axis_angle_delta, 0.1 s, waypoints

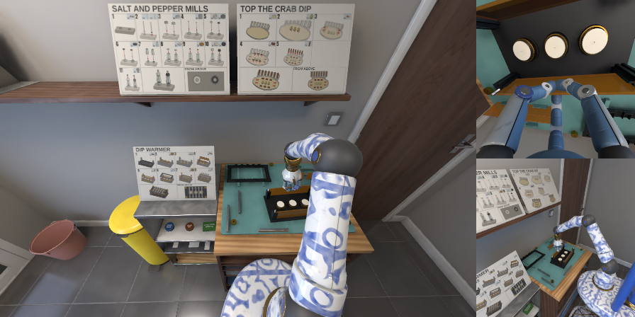R 551 -136 93, -3 -16 -99, 55 82 -15, 0, tips 0 -5 146, 6 2 145, -9 7 145. Base. Camera 25 150 755, 76 -1 -65, -2 -100 0

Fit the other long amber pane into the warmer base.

position: 0.0 0.0 -1.4; rotation: -0.76 -0.65 0.07 0.7; gripper: 1.1; thumb: 0.0 1.7 -1.1; index: -2.2 -1.1 -1.6; middle: 1.8 -1.3 -1.3
base: 0.0 0.0 0.1
